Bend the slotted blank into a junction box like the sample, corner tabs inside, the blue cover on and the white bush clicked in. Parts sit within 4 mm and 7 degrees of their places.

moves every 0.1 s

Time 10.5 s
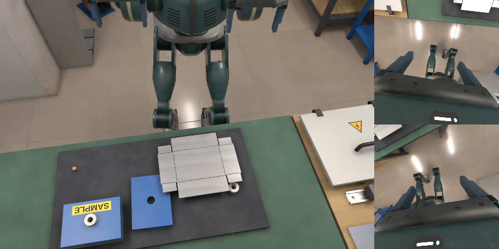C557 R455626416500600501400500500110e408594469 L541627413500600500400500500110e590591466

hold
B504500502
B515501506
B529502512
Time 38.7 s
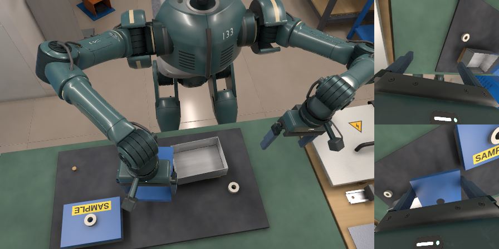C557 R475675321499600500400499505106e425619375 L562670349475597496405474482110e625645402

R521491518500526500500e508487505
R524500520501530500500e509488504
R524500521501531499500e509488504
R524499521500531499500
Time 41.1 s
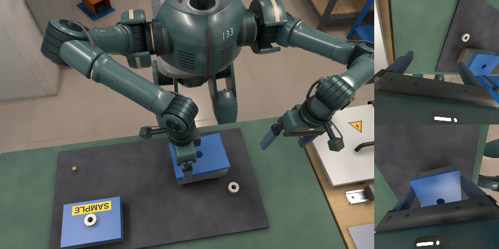C557 R495680343499600500478500598106e432608380 L562670349475597496405474482110e625645402

R500508500
R500508500
R500508500
hold
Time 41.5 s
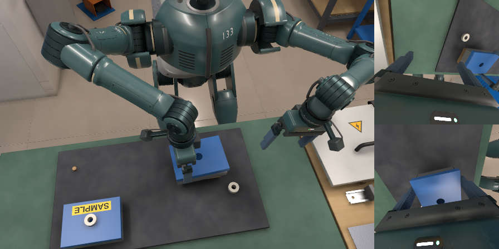C557 R495683343499600500478500598106e432609379 L562670349475597495405474482110e625645402

R500503500
R500503500500500499500
hold
R500503500500500499510
hold
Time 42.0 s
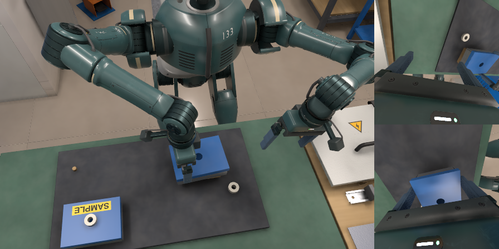C557 R495684343500600501478499597110e432610379 L562670349475597495405474482110e625645402

R500502500
R500494499
R500486500499500500500
R500481500
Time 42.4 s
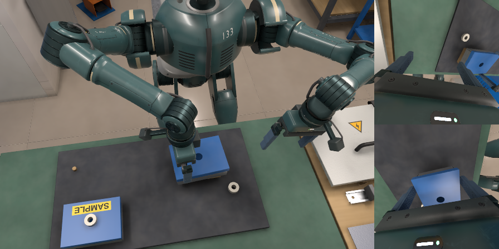C557 R495681343500600500478500598110e431609379 L562670349475597495405474482110e625645402

R498480500500499500500 L497501498500500499460
R485484496500493500500e488498507 L483505489501499494460
R470490492500487500500e477504509 L468509479502499489460
R460494490500483500500e471508509 L459512475502499487460
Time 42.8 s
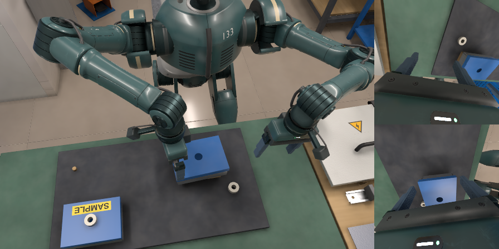C557 R487675341500600500466500594110e427609382 L553673344484599497403484481082e617643395

R460494491500483500500 L460515474502498488463
R462493492500483500500 L462520475502498490500
R461494491500483501500 L464526476501499491500
R461494490500483501500 L467533479500500494500
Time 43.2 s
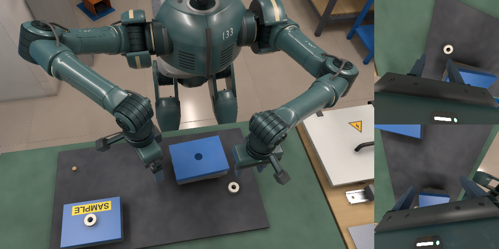C557 R470672337500600500444500583110e415614386 L537682334499600500402499478050e596641383

R461493491500482501500e479510510 L471536482500500497500
R462493491500482500500e480509511 L483525489
R464494491499484500500e483509510 L494510496
R477496495499490501500
